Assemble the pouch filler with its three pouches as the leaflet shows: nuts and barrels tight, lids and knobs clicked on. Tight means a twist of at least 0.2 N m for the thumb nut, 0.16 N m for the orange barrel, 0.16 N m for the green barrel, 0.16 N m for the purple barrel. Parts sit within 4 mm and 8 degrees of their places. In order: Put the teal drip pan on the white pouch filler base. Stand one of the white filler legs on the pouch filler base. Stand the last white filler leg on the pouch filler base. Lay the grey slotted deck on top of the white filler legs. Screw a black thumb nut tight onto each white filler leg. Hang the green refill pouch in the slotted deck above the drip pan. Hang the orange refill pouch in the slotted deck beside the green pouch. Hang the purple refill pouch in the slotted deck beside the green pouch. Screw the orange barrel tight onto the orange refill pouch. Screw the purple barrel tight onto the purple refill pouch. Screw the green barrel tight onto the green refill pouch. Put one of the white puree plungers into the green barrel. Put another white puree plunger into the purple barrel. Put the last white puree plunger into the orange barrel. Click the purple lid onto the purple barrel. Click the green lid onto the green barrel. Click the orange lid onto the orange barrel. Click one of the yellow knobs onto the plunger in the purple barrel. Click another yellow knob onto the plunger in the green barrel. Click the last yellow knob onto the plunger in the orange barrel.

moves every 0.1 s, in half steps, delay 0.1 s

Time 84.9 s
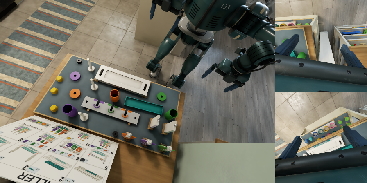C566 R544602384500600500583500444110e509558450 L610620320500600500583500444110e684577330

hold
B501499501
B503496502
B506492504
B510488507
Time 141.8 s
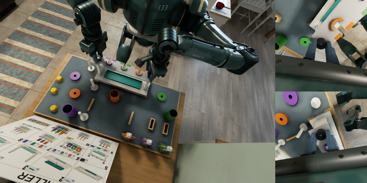C566 R471626344501600500550500587025e423548398 L533626326500600500483500599023e608581324

R500502500500500500510 L500500500500500500511
hold
hold
hold
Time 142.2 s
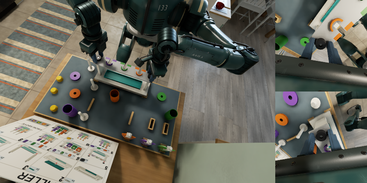C566 R471626344501600500551500586035e424548398 L533626327500600500483500599034e608581324

R500498500500496500500 L500500500502494501500
R500500500500472500500 L500500500502470501500e500490503
R500500500501442498500 L500500500500442500500
R499500502501418498500 L500500500500418500500
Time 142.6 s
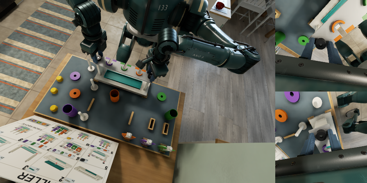C566 R471626344501600500536500593035e423549398 L533626326499600500467499595034e608580324

R500500500500404500500e486522495 L499500502500402500500e501482506
R500500500500400500500 L500500500500394500500
R500500500500400500500 L500500500500392500500
R498500499500400500500 L498500499500392500500e501480506
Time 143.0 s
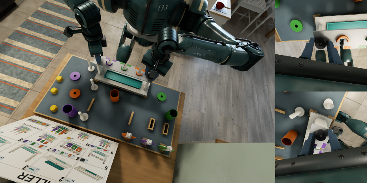C566 R471626345501600501465499594035e420554396 L533626327499600500412500547034e609577325

R498500499500398500500 L500500500500392500500
R498500499498398499500e490518497 L500500500502394501500e499480507
R499500502498400499500 L500500500502394501500
R500500500500400500500 L500500500500392500500
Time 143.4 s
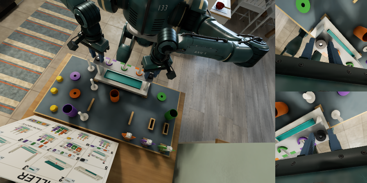C566 R471626344500600501409500542035e417559395 L533626326499600500406500467034e609572326

R500500500500398500500 L500500500501392498500e497478508
R498500499500398500500 L500500500501394498500
R499500502500398500500e494516495 L500498500500394500500
R500500500501400498500 L500500500500392500500
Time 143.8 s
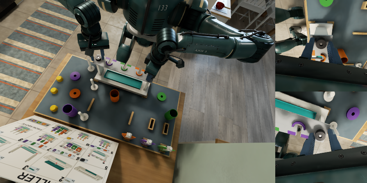C566 R471626344500600501406500466035e415564394 L533626326501600500460501408034e608568328

R500500500500400500500 L500500500500392500500e500478510
R500500497500398500500 L500500500500394500500
R500500500500398500500e496514495 L500500500500392500500e499476512
R500502500500400500500 L500500500500392500500
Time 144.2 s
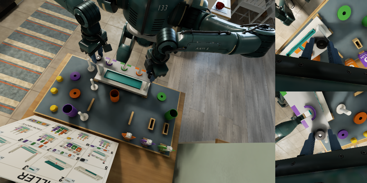C566 R471626344500600501457501410035e413568392 L533626326500600501541500409034e608564330

R500500500500400500500 L500500500500394500500e497474513
R500500500501398498500 L500500500502394501500
R500500500500398500500e497512498 L500500500502392501500e496474515
R500500500500400500500 L500500500500392500500
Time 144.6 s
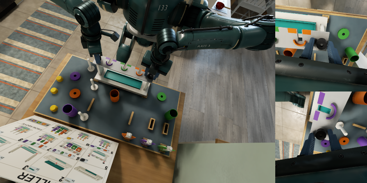C566 R471626344500600500523500403035e412572392 L533626326500600501591500459034e607558332

R500500500500398500500 L499498502500394500500
R500500500500398500500e498512496 L500500500500394500500e494472518
R500500500500402500500 L500500500500396500500
R500500500500418500500 L502500501500414500500
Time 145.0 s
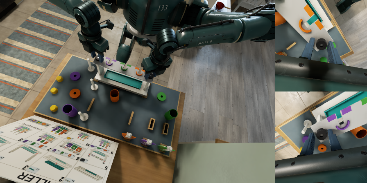C566 R471626344500600500585500447035e412574391 L533626326500600501592500539034e606552336

R500500500500440500466 L500500500500438500466e492480514
R500500500502466501500 L500500500500466500500
hold
L500500500
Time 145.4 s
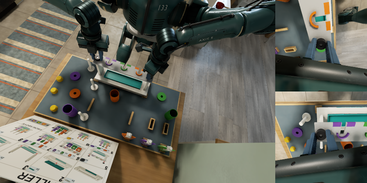C566 R471626344500600500600500493025e412577390 L533626326500600501562500578024e604548339

R500500500500504500500 L500500500500504500500
R500502500500528500500 L500500500500528500500
R500502500500558500500e501488506 L500500500500558500500
R500502500500582500500 L500500500500584500500
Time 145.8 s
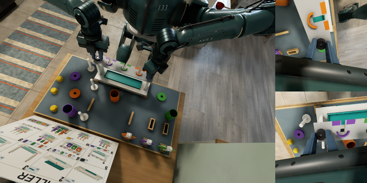C566 R471626344500600501597500477024e412576390 L533626327500600501574500567024e605549338

R500502500500596500500 L498500499500600500500e509526482
R500502500500600500500 L498500499500606500500
R500502500497600500500 L498500499499606502500e508528483
R500502500499602502500 L500500500500606503500
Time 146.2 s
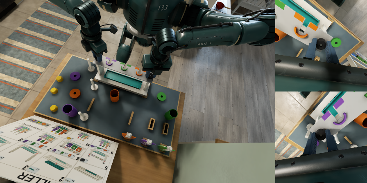C566 R471626344500600501558501418024e412573391 L533626327501600501600499498024e606555334

R500502500500602500500e504482505 L500500500499608502500e507524488
R498502499500602500500 L498500499500608500500
R498502499499602502500 L497500500500606500500
R500502500499600502500e505482506 L500502500500606500500e503522490
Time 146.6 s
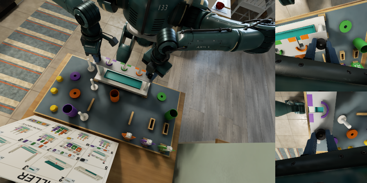C566 R471626344500600501483501401024e413570392 L533626326500600501566500425024e608561331

R500502500499600502500 L500500500500608500500
R500502500499602502500 L500500500500608500500e502520491
R498502499499602502500 L500502500500608500500
R498502499499600502500e508480506 L500502500500606500500
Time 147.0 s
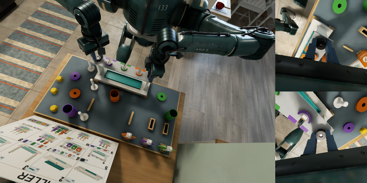C566 R471626345500600501419501441024e414566393 L533626327500600501490501400024e608566329

R498502499499602502500 L500502500500606500500e501518493
R500502500500602500500 L498502499500608500500
R500502500502600501500 L498502499499608502500
R500502500502600501500 L500502500499608502500e504516495
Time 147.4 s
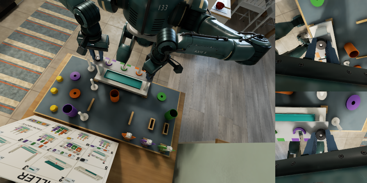C566 R471626345501600501401501515023e415562394 L533626327501600501420501440024e608570327

R500502500500602503500 L500502500499606502500
R500502500500602503500e514474505 L497502500500606500500
R500502500500602500500 L498502499500608500500
R497502500500602500500 L500502500500608503500e502516497
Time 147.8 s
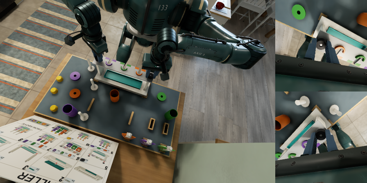C566 R471626344501600501441500580023e418558395 L533626326501600500402501517024e608574325

R500502500502600501500 L500502500502608501500
R500502500502600501500e519470505 L499502502500608500500
R500502500502600501500 L499502502500604500500
R500502500502582501500 L500502500500586500500
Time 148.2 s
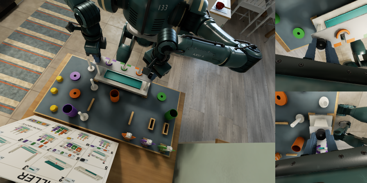C566 R471626344501600500514499599023e421552397 L533626326500600500446500584024e608578324

R500502500502560501500 L500502500502562501500
R499502502500534500500 L500502500502534501500e502500501
L500502500500512500500
hold
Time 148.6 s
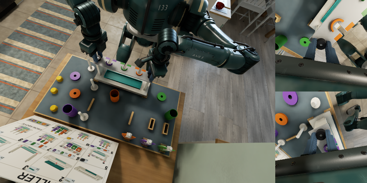C566 R471626344501600500550499586023e423549398 L533626326499600500483500598024e608580324

R500502500
R500502500502500501511 L500502500500498500510
hold
L500500500500500500500
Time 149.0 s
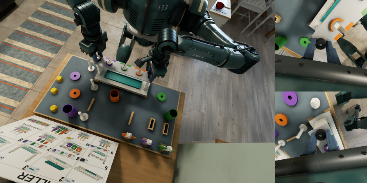C566 R471627344501600501551499586030e423549398 L533626327500600500483500598032e608580324

hold
R502500501500496500500 L500500500500496500500
R500500500500470500500 L500500500500472500500
R500500500500440500500 L500500500500442500500
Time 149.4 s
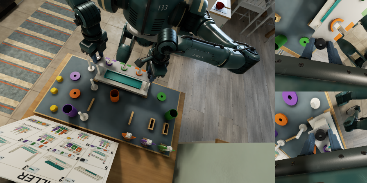C566 R471627345501600501550499587034e423549398 L533626327500600500482500598034e608580324

R500500500500420500500 L498500499500416500500
R498500499498406499500e485522496 L498500499500400500500e501482506
R498500499498400499500 L500500500500394500500
R500500500500398500500 L500498503500394500500
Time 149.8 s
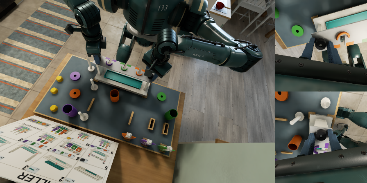C566 R471627344501600501494499600034e420553397 L533626326500600500430500571034e608578324

R500500500500398500500 L500500500500394500500e501480506
R498500499500398500500 L500500500500394500500
R499500502500398500500 L500500500500392500500
R500500500500398500500e492518497 L500500500500392500500e501480506
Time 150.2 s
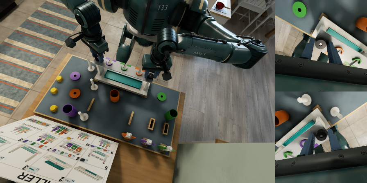C566 R471627344500600501425500566034e417559395 L533626326500600500400500497034e609574326

R500500500500398500500 L498500499500392500500
R500500500500398500500 L500500500500394500500e499480507
R498500499501398498500 L500500500502394501500
R498500499501398498500e492516497 L500500500500392500500e500478510
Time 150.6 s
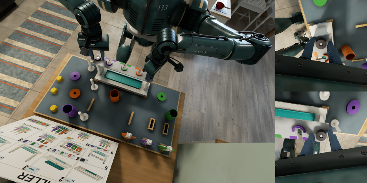C566 R471627344500600501401500484034e415563394 L533626326500600500442500418034e608570327

R500500500500398500500 L500500500500392500500
R500500500500398500500 L500498500500394500500
R500500500500398500500 L500500500500394500500e500478510
R500500500500398500500 L500500500502392501500
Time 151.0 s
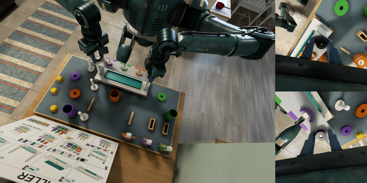C566 R471627344500600501442501419034e414567393 L533626326500600500521500402034e608566329

R500500500500398500500e495512496 L500500500502392501500e499476512
R500502500501398498500 L500500500500394500500
R500500500501398498500 L500500500500394500500e495474514
R498500499500398500500 L500500500500392500500
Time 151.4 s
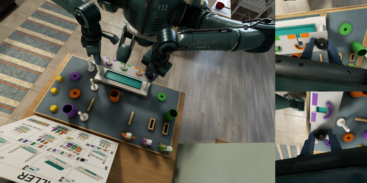C566 R471627344500600501517501401034e413571392 L533626326500600501586500449034e608560331

R500500500500398500500e497510498 L500498500500392500500
R500500500500398500500 L500500500502394501500
R500500500500398500500 L500500500502394501500e494472518
R500502500500400500500 L500500500500396500500
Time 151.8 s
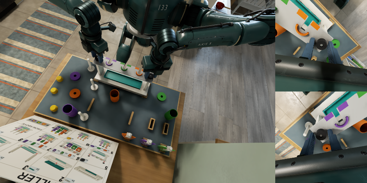C566 R471627344500600500582500442034e412574391 L533626326499600501596500529034e607555334

R500500500500418500500 L500498500500414500500
R500500500500440500466e501504498 L502500501500438500466e493482512
R500500500500466500500 L500500500500466500500
hold
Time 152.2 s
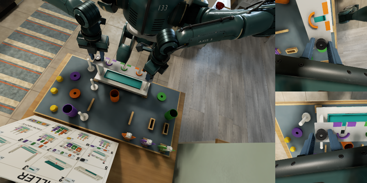C566 R471627344500600500600500491034e411577390 L533626326499600500566500575033e605550338

hold
L500500500500500500500
hold
R500500500
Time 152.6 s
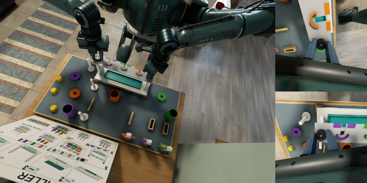C566 R471627344501600500600499496026e411577390 L533626326500600501563500578024e605549338

hold
R500500500500502500500 L500500500500504500500
R500500500500528500500 L500500500500528500500
R500500500500558500500 L500500500500558500500
R500500500500578500500 L500500500500582500500e508522486
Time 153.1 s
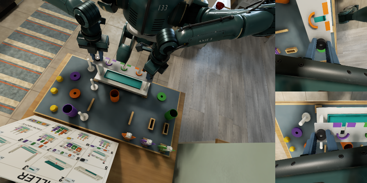C566 R471627344501600500600499492025e411577390 L533626326500600500566500575024e605550337

R500500500500592500500e505482504 L500500500500598500500
R500500500500596500500 L500502500500602500500
R500500500500596500500 L498502499500604500500e507526485
R498500499500596500500 L498502499500604500500
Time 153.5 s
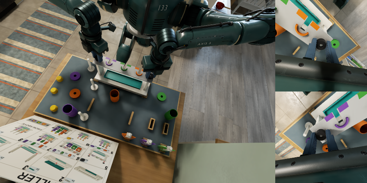C566 R471627344500600501570500429025e412574391 L533626327500600501600500510024e607556334

R498500499499598502500e505482504 L498502499499604502500
R500500497499598502500 L498502499500604503500
R500500500499596502500 L500502500500604500500e504522488
R500500500499596502500 L500502500500604500500
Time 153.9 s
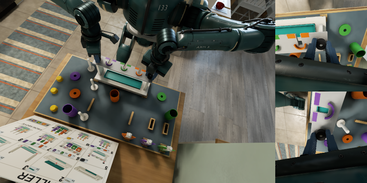C566 R471627344500600501503501400025e413571392 L533626326500600501576500435024e608561331

R500500500499598502500e505482506 L500502500500604500500e505520491
R498500499499598502500 L498502499500604500500
R498500499499596502500 L498502499500604500500
R498500499499596502500e506480505 L498502499499604502500e503518492
